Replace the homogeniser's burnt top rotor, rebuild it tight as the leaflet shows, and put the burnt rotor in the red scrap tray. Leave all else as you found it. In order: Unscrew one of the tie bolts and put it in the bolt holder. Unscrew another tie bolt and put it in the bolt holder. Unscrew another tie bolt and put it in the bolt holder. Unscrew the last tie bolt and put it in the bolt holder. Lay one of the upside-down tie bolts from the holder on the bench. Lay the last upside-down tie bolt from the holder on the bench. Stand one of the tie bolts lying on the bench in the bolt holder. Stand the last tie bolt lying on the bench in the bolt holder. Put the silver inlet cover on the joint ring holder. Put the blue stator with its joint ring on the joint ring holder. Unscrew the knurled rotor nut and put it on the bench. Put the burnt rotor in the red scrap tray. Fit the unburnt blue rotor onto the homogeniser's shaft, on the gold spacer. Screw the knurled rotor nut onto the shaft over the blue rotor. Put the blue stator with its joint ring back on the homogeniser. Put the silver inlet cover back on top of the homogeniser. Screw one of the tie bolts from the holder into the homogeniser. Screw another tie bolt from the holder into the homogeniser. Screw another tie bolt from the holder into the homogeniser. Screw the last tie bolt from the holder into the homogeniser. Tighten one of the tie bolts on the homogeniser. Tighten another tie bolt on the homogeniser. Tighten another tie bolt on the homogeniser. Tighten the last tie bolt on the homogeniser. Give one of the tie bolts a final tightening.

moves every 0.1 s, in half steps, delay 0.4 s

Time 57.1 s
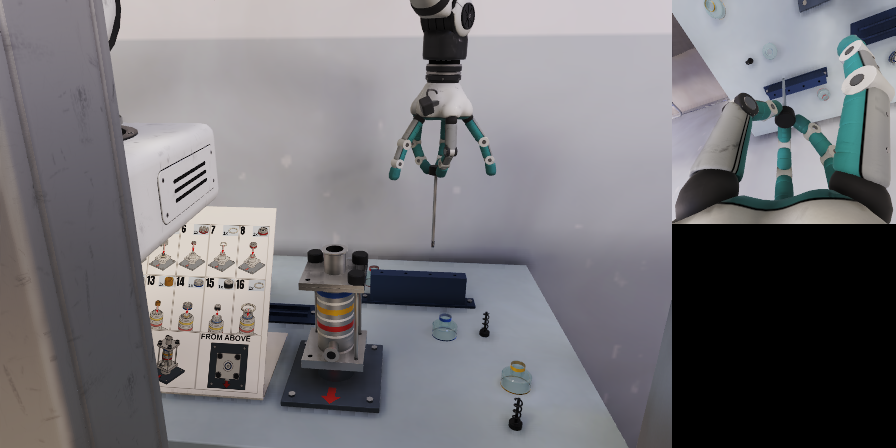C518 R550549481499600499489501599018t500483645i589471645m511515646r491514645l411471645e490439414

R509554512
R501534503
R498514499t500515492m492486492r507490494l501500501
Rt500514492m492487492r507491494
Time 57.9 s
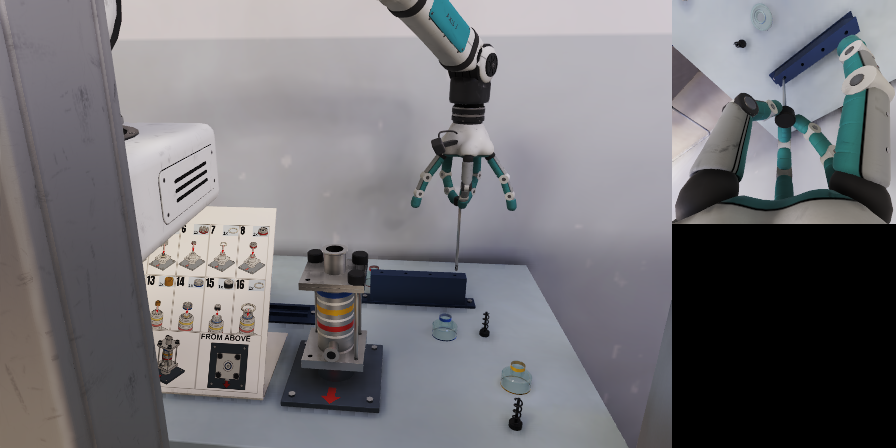C518 R561566491500600500512500599019t500482646i589471645m511515646r491514645l412471646e498465421

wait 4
R498508499
R498518499501500503500
R498522499
R499516497
R499508497
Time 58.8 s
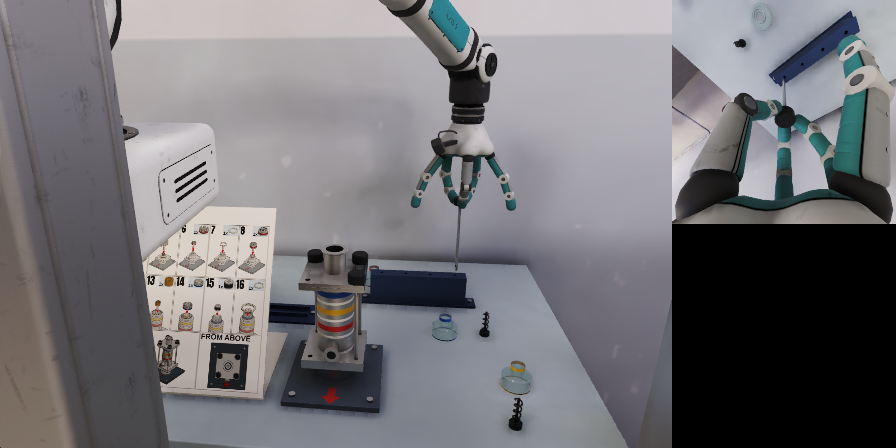C518 R561566492500600500512500599019t500482646i589471645m511515646r491514645l412472645e498465421

Rt501514492m493487492l499499500
hold
R496496498
hold
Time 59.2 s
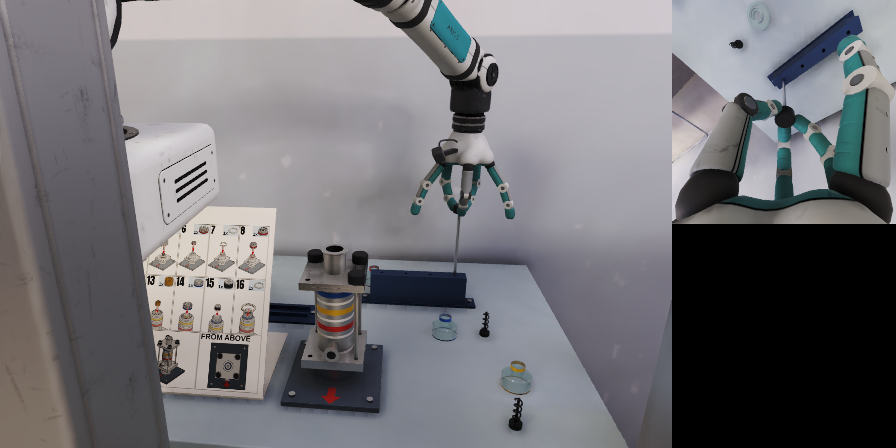C518 R561571492499600500512500599019t500482646i589471645m511515646r491514645l412472645e499469422

hold
R496496498
R495496497
hold
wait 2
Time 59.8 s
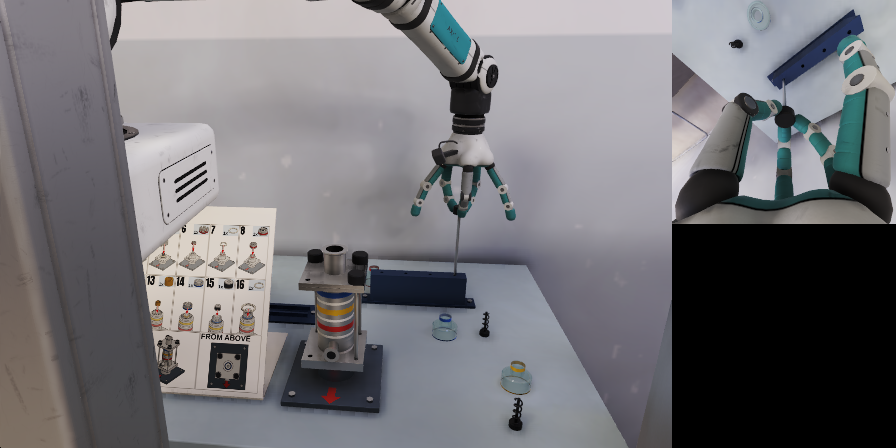C518 R561571492499600500512500599019t500482646i589471645m511515646r491514645l410471645e499468422

R498522499
R498548499
R497560496
R499552497
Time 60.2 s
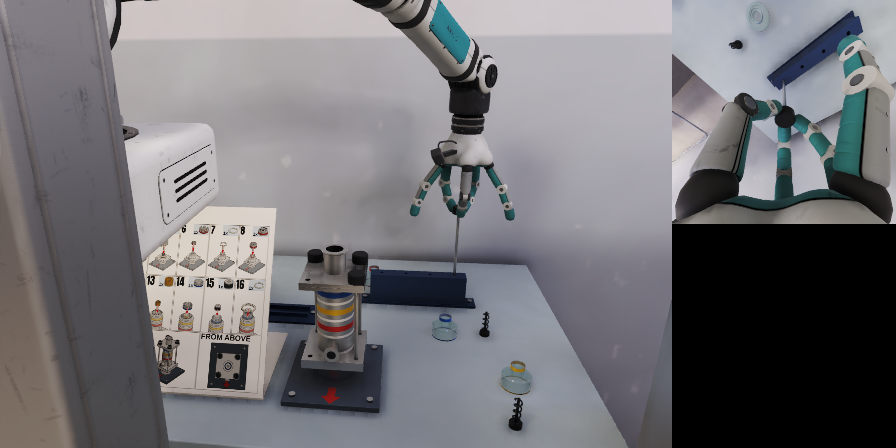C518 R561571492499600500512500599019t500482646i589471645m511515646r491514645l410471645e499468422

R497530496
hold
R496496498t501515491m492486491r507491494
Rt501514492m493487492r506492495
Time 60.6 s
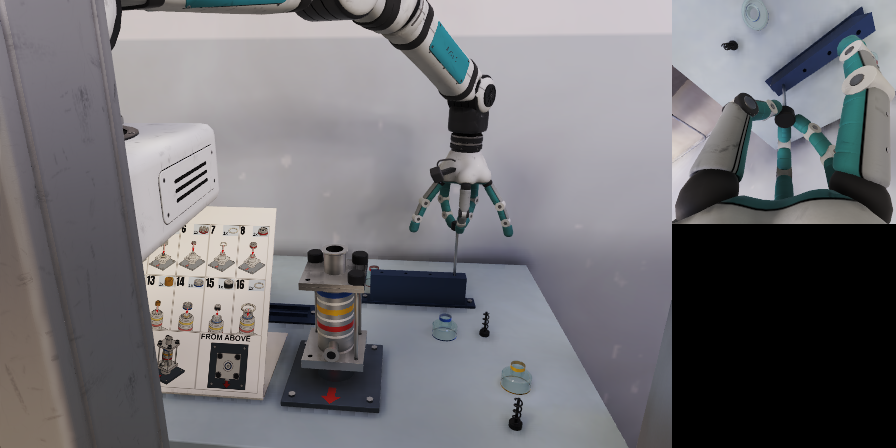C518 R561581492499600500512500599019t500482646i589471645m511515646r491514645l410471645e499474422

Rt501511494m495490494r505494496
Rt500504498m498497498r502498499
Rt500499500m500501500r499500500
Rr499500500
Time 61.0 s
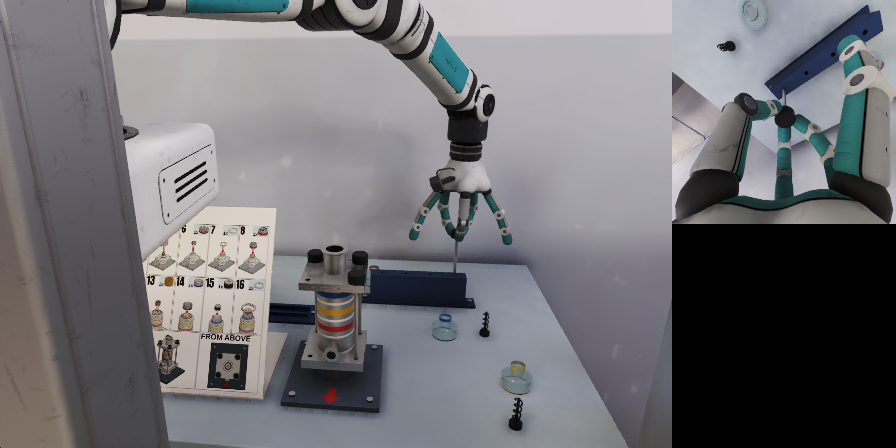C518 R561583492499600500512500599019t500482646i589471645m511515646r491514645l410471645e500477423

Rt500499500m500500499r499500500
Rm501500500r500501500
Rt500498499m502502499r499503499
Rt500494499i508497496m503504500r497505500l492498496
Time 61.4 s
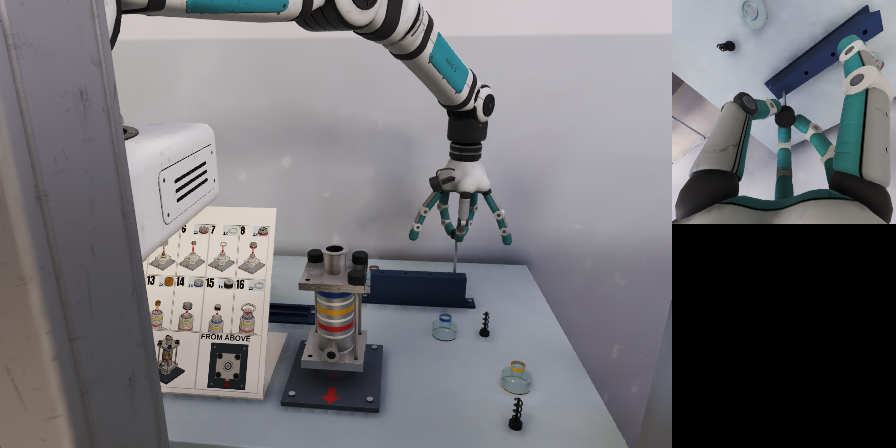C518 R561583492499600500512500599022t500480646i589471645m512516647r490515646l410471645e500477423

Rt500495500i516495491r496505500l487496492
Ri516495491m502503501r496504501l484495489
R499496497t500499501i514496490l485495489
R499484497i509497492l489496492
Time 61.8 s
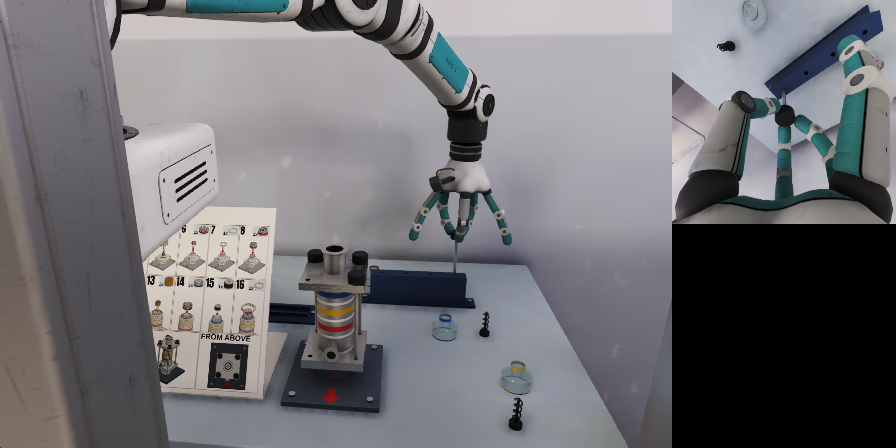C518 R561583492499600500512500599025t500479646i589471645m513517646r489516645l410471645e500477423

R496470498i504499496m500501500l494498495
R496458498501500498500i502499498l498499498
R496454498499500497500l498499498
R496468498
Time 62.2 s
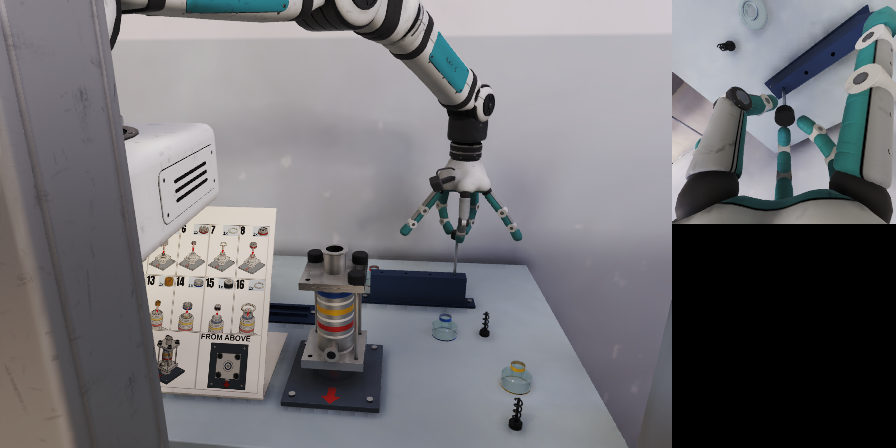C518 R561583492499600500512500599035t500474646i607465634m515520647r485521646l392465633e500477423

Ri503499497
hold
hold
R499496497
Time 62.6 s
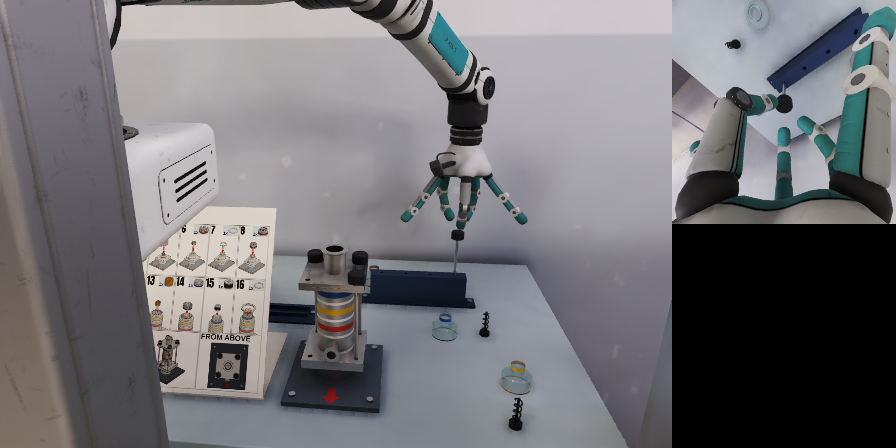C518 R561575492500600500512500599036t500474647i606465635m515521647r485521646l388463630e499470422

hold
R493496492501510498500t500503500i507498493m498498500r501498500
R481490481501532498500t500507500m496495500r503495500
R468484467500560500500t500509500m495492500r505493500
R455480453500586500500t500510500m494491500r506491500
